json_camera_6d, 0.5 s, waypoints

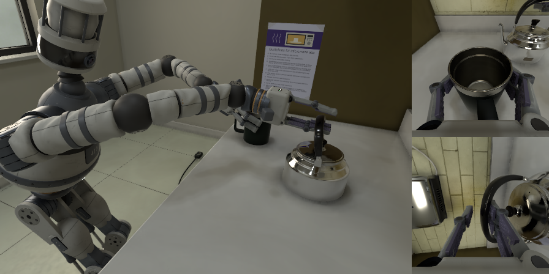R 285 -42 610, 90 30 -32, -12 86 50, 32. L 183 -58 877, 83 54 -13, -40 41 -82, 89. Camera 421, 2 -89 -45
{"right": {"position": [0.285, -0.042, 0.610], "rotation": [-0.424, 0.408, -0.809, -0.117, 0.861, 0.496], "gripper": 0.032}, "left": {"position": [0.183, -0.058, 0.877], "rotation": [0.390, -0.735, -0.555, -0.396, 0.410, -0.822], "gripper": 0.089}}

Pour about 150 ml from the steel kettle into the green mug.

{"right": {"position": [0.292, -0.039, 0.607], "rotation": [-0.427, 0.405, -0.809, -0.111, 0.864, 0.491], "gripper": 0.000}, "left": {"position": [0.183, -0.060, 0.877], "rotation": [0.391, -0.735, -0.553, -0.396, 0.408, -0.823], "gripper": 0.078}}
